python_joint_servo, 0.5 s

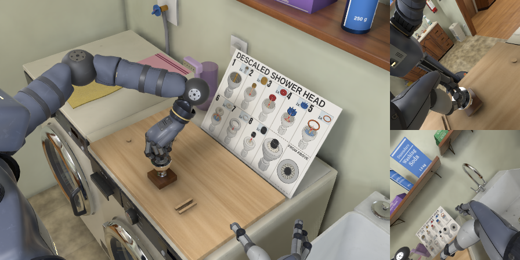R joints 16 23 34 140 63 -82 82, 457 -273 316, 50 86 -10, 86 -51 -7, 96, tips 15 -12 123, 21 106 124, 4 106 125, -13 107 122, -28 104 102. L joints 100 27 -107 76 124 -110 -142, 495 183 123, 0 -1 -100, 99 -17 0, 14, tips 15 -31 125, 25 -61 126, 6 -60 125, -11 -43 56, -22 -42 51. Torso joints 668. Camera 89 -569 930, 44 63 -64, 82 -57 0
right.servo_j([0.272, 0.403, 0.599, 2.445, 1.106, -1.435, 1.426])
right.gripper.move(0.096)
right.move_thumb(0.015, -0.012, 0.123)
right.move_index(0.021, 0.106, 0.124)
right.move_middle(0.004, 0.106, 0.125)
right.move_ring(-0.013, 0.107, 0.122)
right.move_little(-0.028, 0.104, 0.102)
left.servo_j([1.748, 0.476, -1.866, 1.320, 2.170, -1.920, -2.470])
left.gripper.move(0.014)
left.move_thumb(0.015, -0.031, 0.125)
left.move_index(0.025, -0.061, 0.126)
left.move_middle(0.006, -0.060, 0.125)
left.move_ring(-0.011, -0.043, 0.056)
left.move_little(-0.022, -0.042, 0.051)
torso.move(0.668)

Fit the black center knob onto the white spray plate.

right.servo_j([0.273, 0.404, 0.600, 2.447, 1.106, -1.436, 1.427])
left.servo_j([1.758, 0.619, -1.882, 1.353, 2.358, -1.663, -1.979])
left.gripper.move(0.028)
left.move_thumb(0.015, -0.026, 0.125)
left.move_index(0.024, -0.070, 0.125)
left.move_middle(0.006, -0.067, 0.125)
left.move_ring(-0.011, -0.041, 0.060)
left.move_little(-0.021, -0.040, 0.056)
